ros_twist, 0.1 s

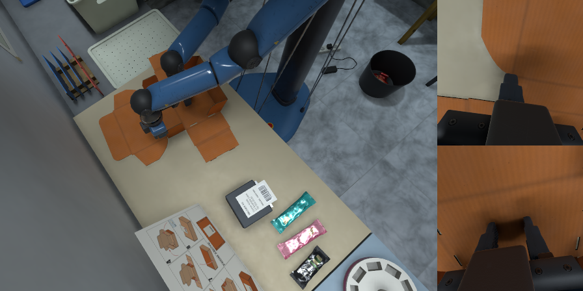R 503 4 775, -1 0 -100, -2 -100 0, 44. L 655 123 820, 7 0 -100, -1 -100 0, 0. Base. Camera 595 532 1617, -12 -31 -94, -87 50 -5

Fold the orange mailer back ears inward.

right_twist: {linear: {x: 0.000, y: 0.000, z: 0.000}, angular: {x: 0.00, y: 0.00, z: 0.00}}
right_gripper: {position: 0.044}
left_twist: {linear: {x: 0.000, y: 0.000, z: 0.000}, angular: {x: 0.00, y: 0.00, z: 0.00}}
left_gripper: {position: 0.000}
cmd_vel: {linear: {x: 0.000, y: 0.000}, angular: {z: 0.00}}
